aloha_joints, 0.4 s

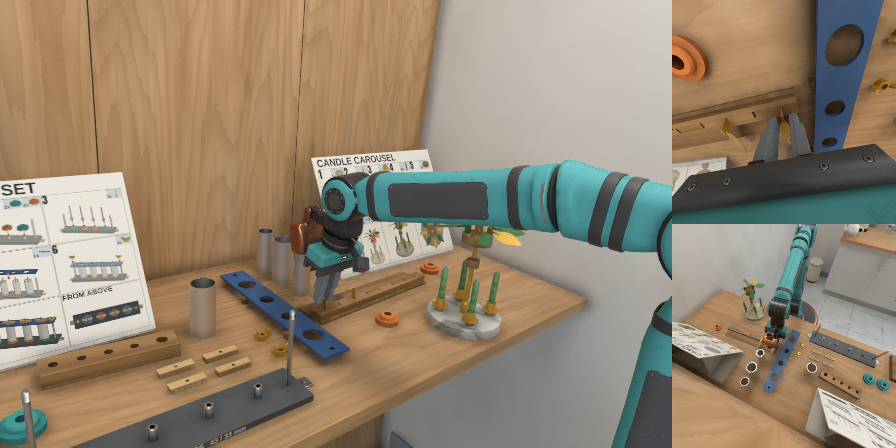R joints 2 -5 109 -1 63 5, 645 -27 50, 22 -3 -97, 12 99 0, 16. Camera 56 700 517, 59 -74 -32, -77 -64 8
[0.039, -0.094, 1.904, -0.021, 1.105, 0.085, 0.14]

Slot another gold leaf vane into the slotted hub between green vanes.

[0.040, -0.093, 1.905, -0.019, 1.104, 0.075, 0.00]
